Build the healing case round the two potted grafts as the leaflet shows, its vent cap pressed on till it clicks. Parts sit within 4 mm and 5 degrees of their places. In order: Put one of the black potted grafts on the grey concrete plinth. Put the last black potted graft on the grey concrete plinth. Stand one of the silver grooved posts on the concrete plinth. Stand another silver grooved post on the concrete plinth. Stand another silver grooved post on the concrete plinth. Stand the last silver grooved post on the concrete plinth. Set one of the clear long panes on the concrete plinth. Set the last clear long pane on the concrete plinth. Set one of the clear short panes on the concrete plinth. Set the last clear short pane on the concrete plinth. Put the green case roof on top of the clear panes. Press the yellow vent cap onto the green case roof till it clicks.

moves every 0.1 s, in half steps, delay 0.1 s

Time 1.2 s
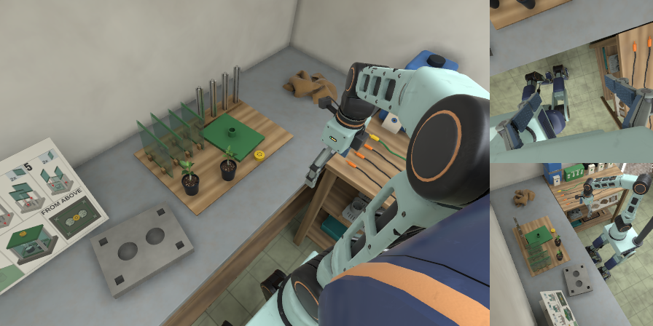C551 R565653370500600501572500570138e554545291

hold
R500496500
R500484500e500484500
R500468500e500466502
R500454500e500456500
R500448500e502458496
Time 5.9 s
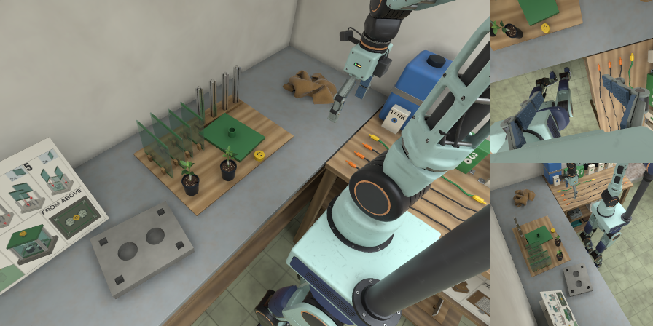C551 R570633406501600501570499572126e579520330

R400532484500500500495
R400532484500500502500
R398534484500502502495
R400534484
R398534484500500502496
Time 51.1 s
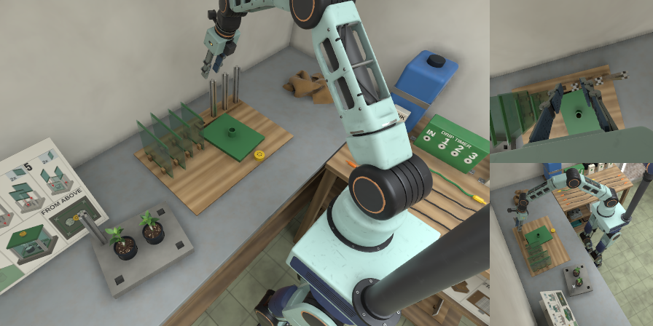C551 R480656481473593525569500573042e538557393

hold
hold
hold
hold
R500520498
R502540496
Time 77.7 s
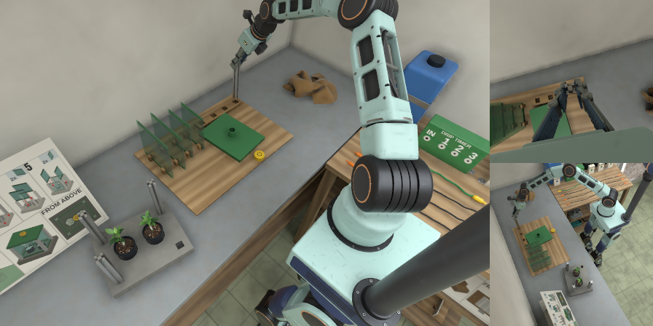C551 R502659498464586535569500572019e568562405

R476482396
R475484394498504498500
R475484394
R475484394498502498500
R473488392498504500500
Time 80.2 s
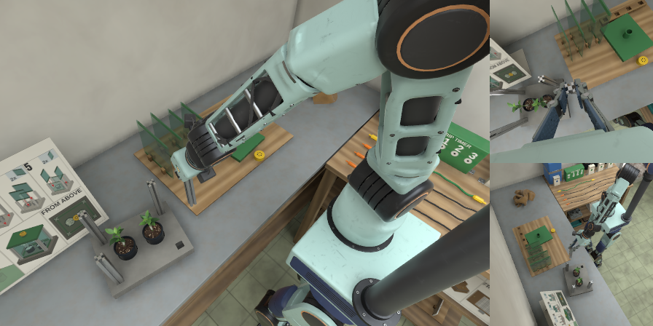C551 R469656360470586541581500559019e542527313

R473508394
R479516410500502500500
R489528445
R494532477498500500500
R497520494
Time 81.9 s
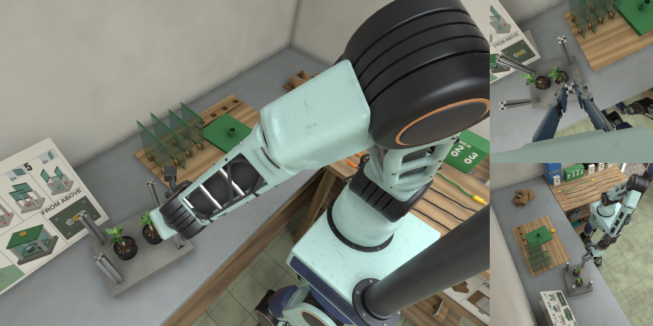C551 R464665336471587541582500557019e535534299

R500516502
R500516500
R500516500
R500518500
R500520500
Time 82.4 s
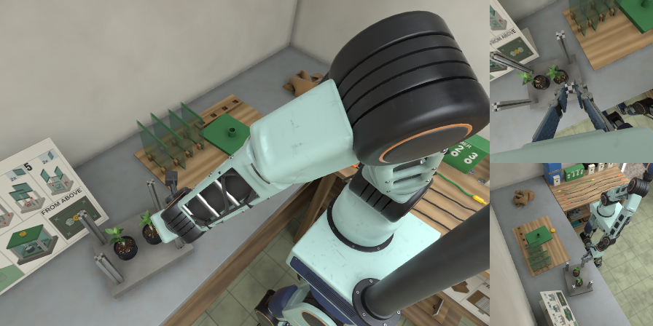C551 R464669337471587541582500557019e532537296

R500518498
hold
hold
R500502500
hold
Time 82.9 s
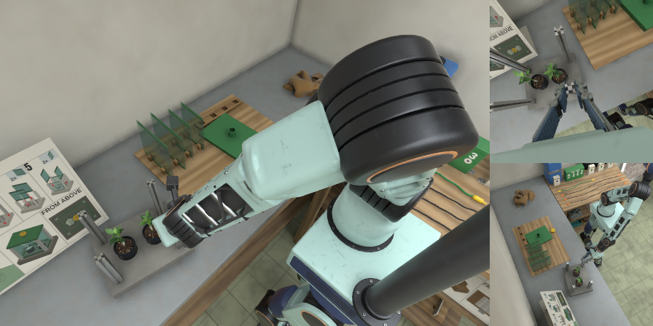C551 R464672336471586541582500557019e531538294

R500504500500502500517
hold
hold
hold
hold
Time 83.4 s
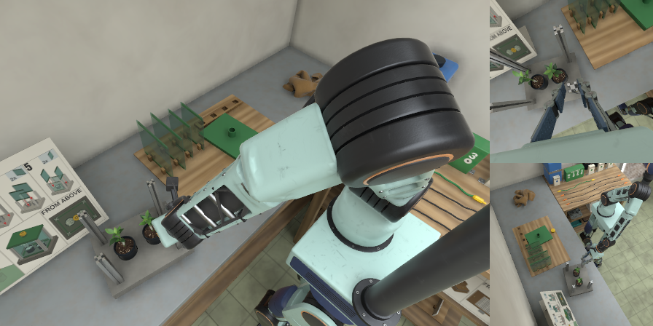C551 R464673336472586542582500557036e530539294

hold
hold
hold
hold
hold
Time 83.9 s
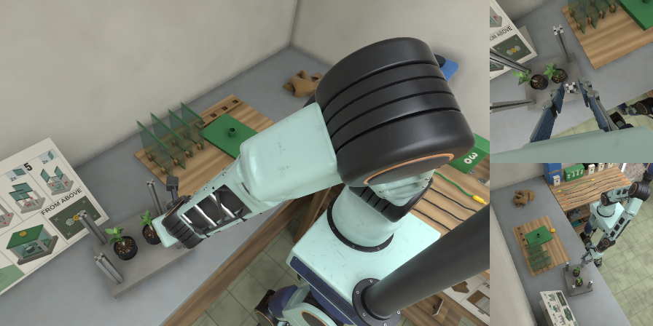C551 R464672336472586542582500557036e530539294

hold
hold
hold
hold
hold
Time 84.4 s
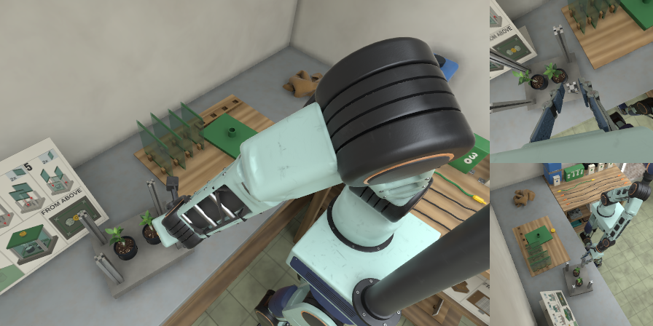C551 R464672336472586542582500557036e530539294

hold
hold
R500476500
R500448500
R499426506
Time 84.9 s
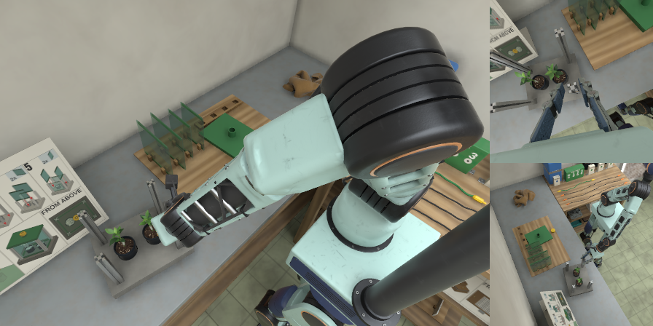C551 R464665337472586541582500557036e534535297

R494420517498498498497
R483446548495496494500
R470476581491494493496
R461494596489494493500
R463496596491494493500
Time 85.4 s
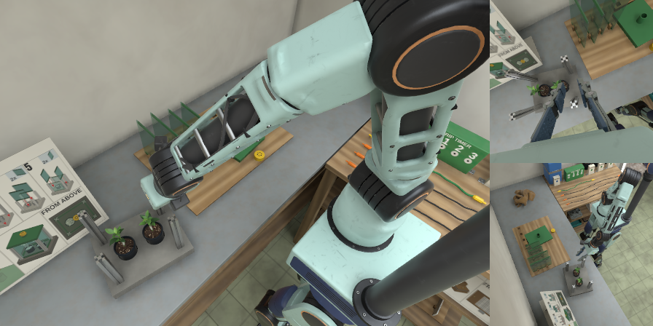C551 R457655355475590535580499560031e536529316

R467494596491492493500
R465496598489492493497
R463502598489492493500
R465506596491492493500
R465512596491492493500
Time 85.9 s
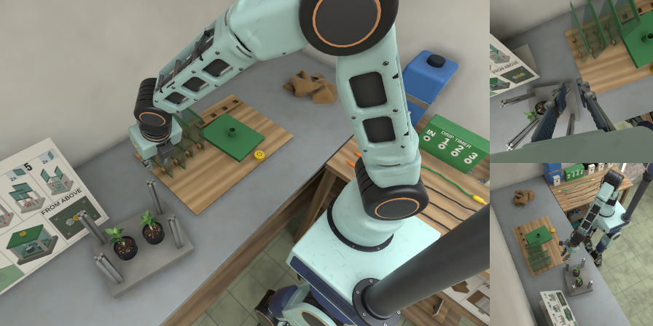C551 R447655381480595525575499566028e527533336

R465518596491492493500
R465522596491492493500
R465522596491492495500
R465522594489492495500
R468522588491494495500
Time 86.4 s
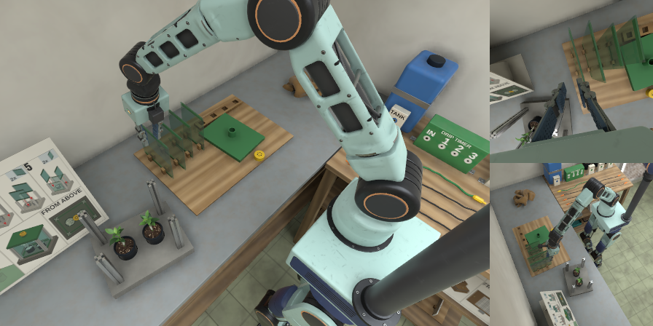C551 R438661406486598514570500571028e516547357

R475518569494496497500
R483512548496496498500
R492504523
hold
hold
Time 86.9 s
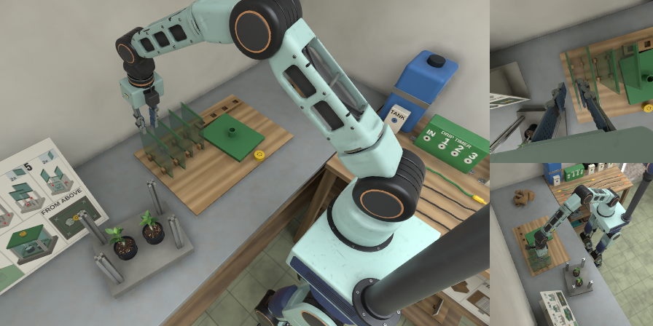C551 R435663415487599511569501573028e512556366

hold
hold
R496516502
R492534503
R494550503
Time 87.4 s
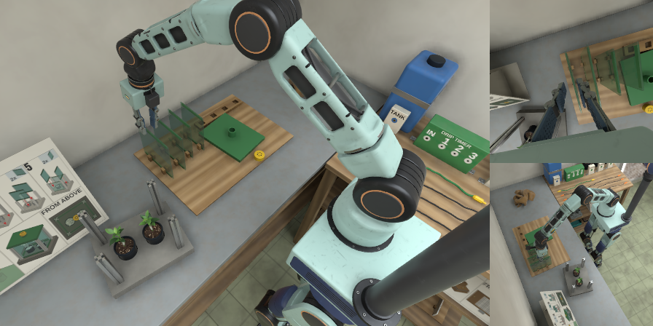C551 R434666415487598512569500573028e511558367

R498552502
R500540500502502500500
R500528500
R498514498500500500500
hold
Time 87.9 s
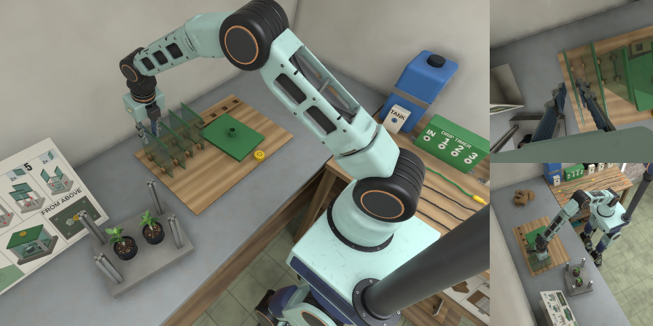C551 R434676416488598512569500572028e508563368

hold
R502500500500500500472
hold
R500500500
hold
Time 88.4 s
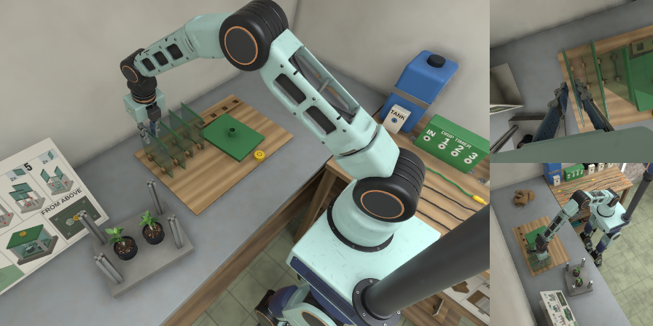C551 R434676416488598512569500572005e508563368

hold
hold
hold
hold
R500476500
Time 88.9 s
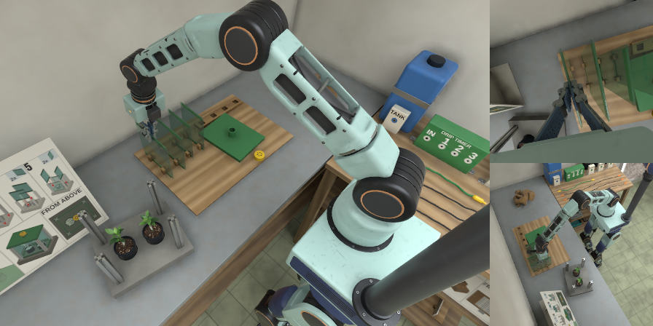C551 R434676416488599512569500572003e508563368

R500454500
R499438494500496500500
R499434486500490500500
R495436468500480500500
R495440448500470500500
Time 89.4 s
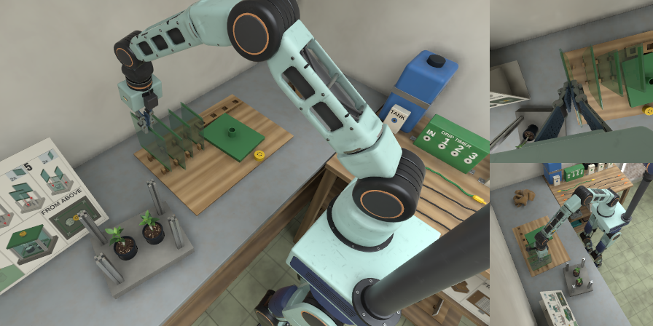C551 R433661412486598511563500577003e512555365

R492442438500462500500
R492440437500460498500
R494442438498462498500
R492442438498462500500
R492442440500462500500
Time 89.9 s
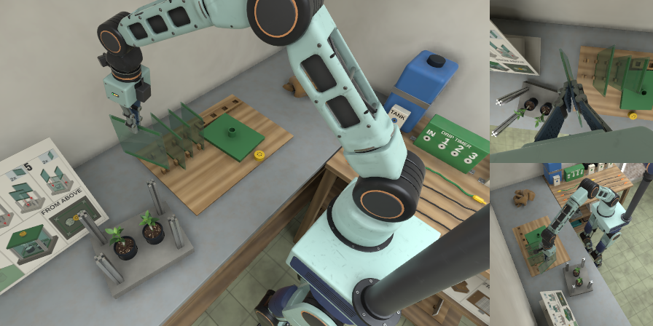C551 R431645395484598506532500595003e519545360

R494442438500462500500
R492440437498462500500
R494442438498462500500
R492440438498462500500
R494444438500462500500
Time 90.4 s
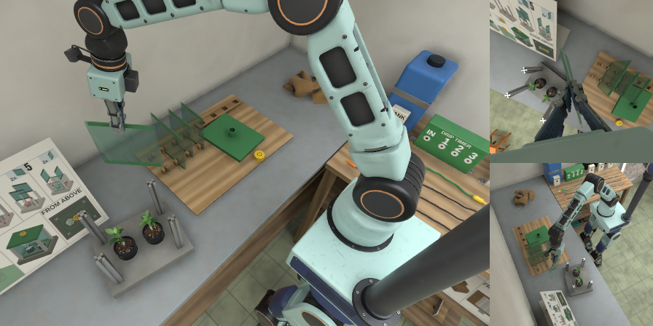C551 R430628376483598499492500600003e524539355

R492450438500462500500
R492462438500462500500
R492478438498462500500
R494492438498462500500
R494500438500462500500
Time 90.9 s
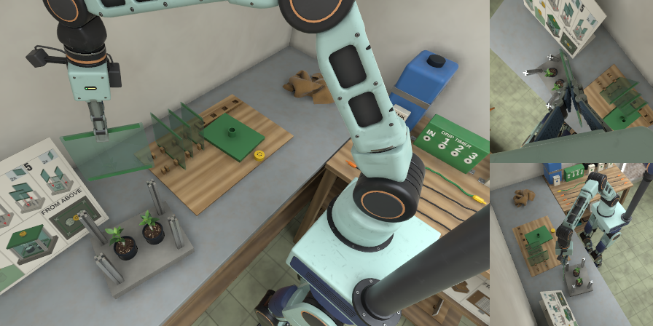C551 R428621361484598493461500592003e525538352

R494508442500464500500
R494522456500474500500
R496532476498486500500
R499524492498494500500
R502508498
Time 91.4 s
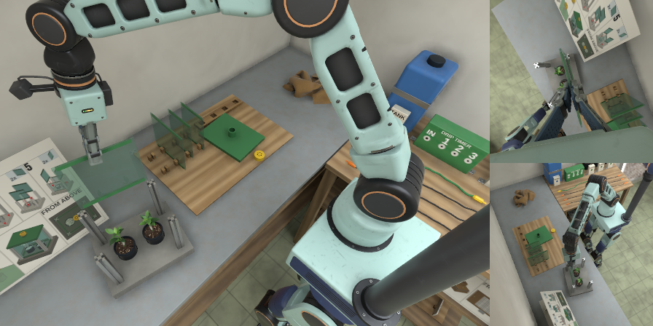C551 R427626352486598490443500582003e522539352

hold
hold
hold
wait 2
R500506500
R502512500
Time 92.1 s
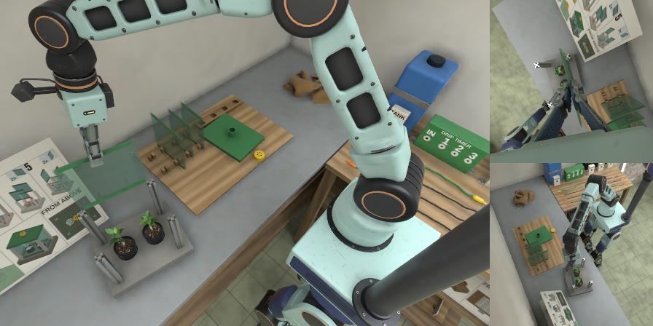C551 R427627352485598490443500582003e523539352

R502516500
R500516502
R500520502
R500522500
R500526500
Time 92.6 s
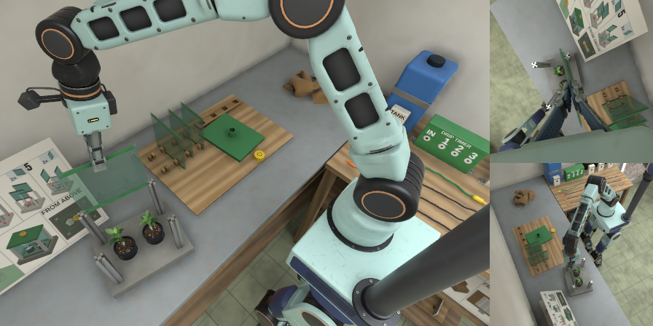C551 R427632352485598490443500582003e522540353

R500534500
R502546498
R502556498502500500500
R502562498
R500564498
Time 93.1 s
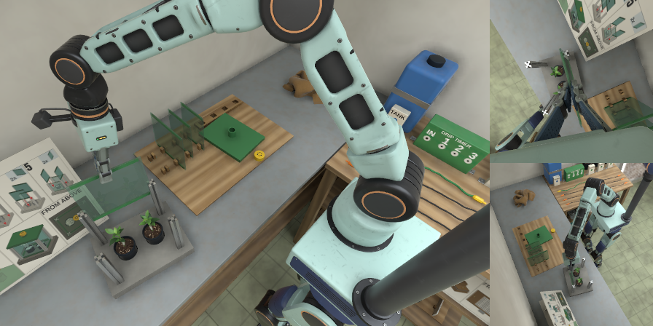C551 R427647351486599491443499582003e518543354

R500566498
R500564500
R502564500
R502564500
R500552498
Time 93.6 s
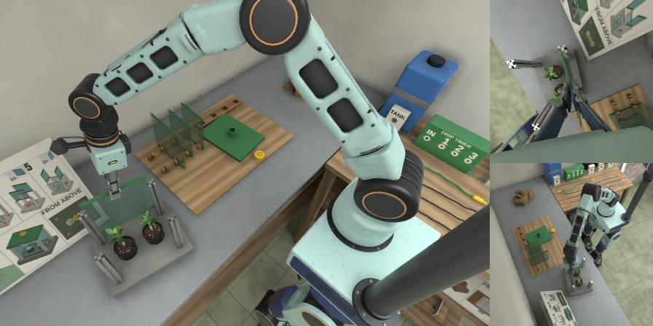C551 R427665351486599491443499582003e512549356

R500540498
R502528500
R502520502
R500510502
hold
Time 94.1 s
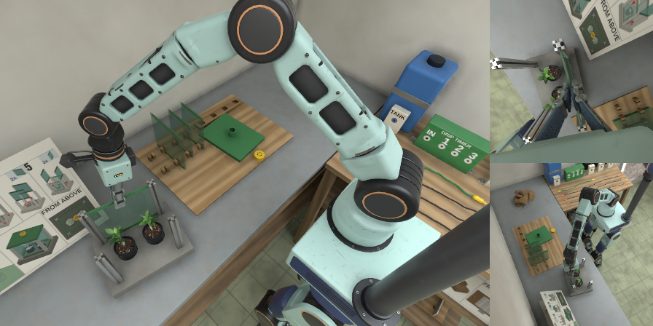C551 R427671351486599491443499582003e510553356

hold
R500502500500500500514
hold
hold
hold
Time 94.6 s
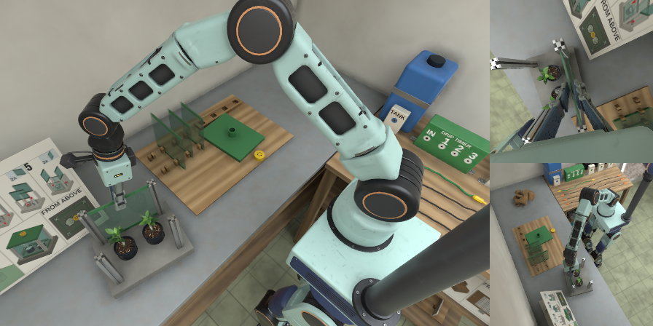C551 R427671351486599491443499582020e510553356

hold
hold
hold
hold
R500476500
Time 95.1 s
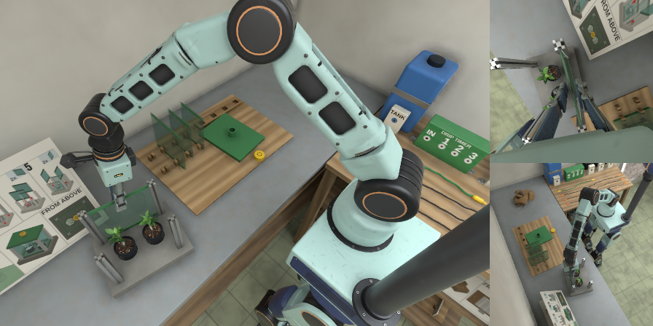C551 R427671351486599491443499582020e510553356

R500450502500502500503
R503432512500506500500
R507432525500514500507
R510450545500524500500
R516476563500532500500
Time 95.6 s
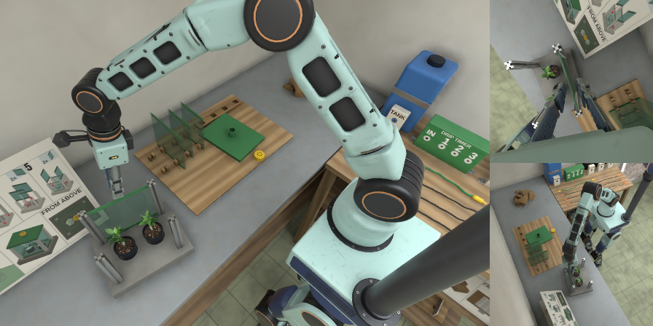C551 R428656357484598493452499588028e517546355

R517496571500536498500
R517504571500538498500
R517508569500536500500
R517510571500536500500
R517510573500538500500
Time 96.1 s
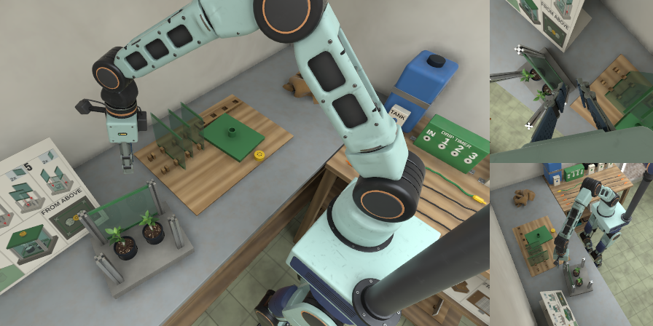C551 R434656378483599498488500599028e519545359

R517510571500538500500
R517510569500536500500
R517510571502536500500
R517510571502536500500
R517508567500536500500
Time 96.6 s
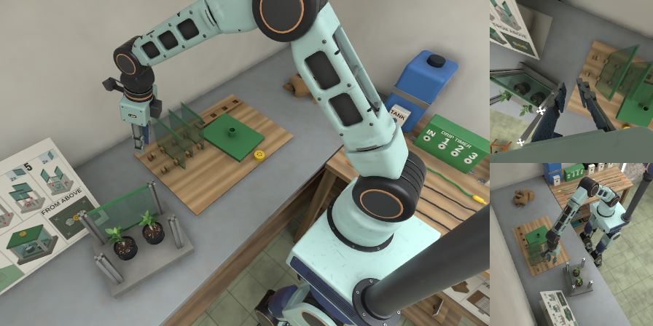C551 R438659395483599503519500598028e519546362

R517508571500538500500
R517510571500536500500
R517510571502536500500
R519510570502536500500
R517510567500536500500
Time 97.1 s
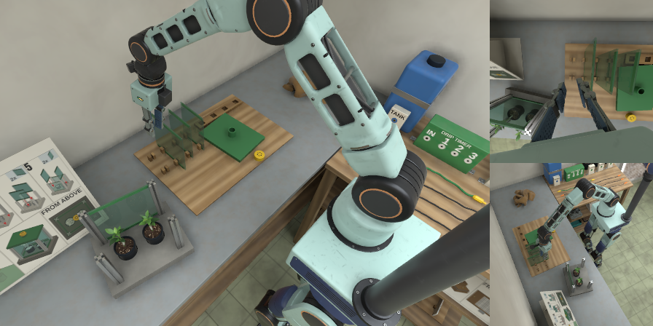C551 R443662416486599509554500584028e518551367

R516508565500534500500
R513506553502528500500
R508504535502518502500
R504504518500510500500
R503500506500504500500
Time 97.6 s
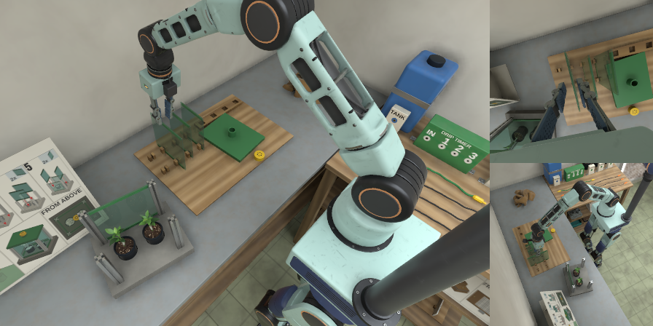C551 R445663426488599512569500573028e516555370

hold
hold
hold
hold
R499518494
R499536490
